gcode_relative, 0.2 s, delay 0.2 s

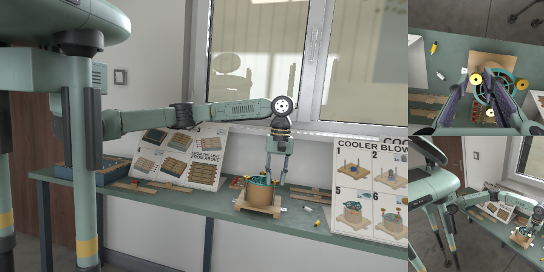R 530 -532 853, 0 0 -100, -12 99 0, 31. Base. Camera -302 -538 1114, 94 30 -16, 32 -95 6

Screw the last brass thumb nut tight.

G91 G1 X0.1 Y0.9 Z-0.2 A0.1 B0.0 C25.5 S31.3
